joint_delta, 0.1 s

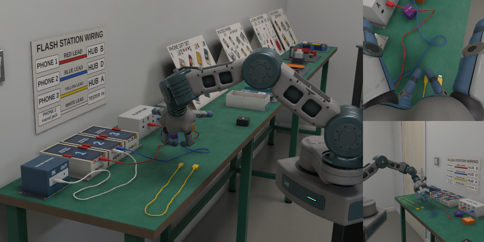R joints -63 105 49 68 54 41 172, 351 -343 82, -34 -51 -79, -28 85 -44, 125, tips 0 -126 136, 128 0 134, 0 18 157, -18 0 157. Torso joints 569. Base. Camera 1118 1113 645, -45 -84 -29, -89 46 3

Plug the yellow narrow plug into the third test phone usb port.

R488448590389625553506499t500501500i500500500m500500500r500500499 T501 B500500500
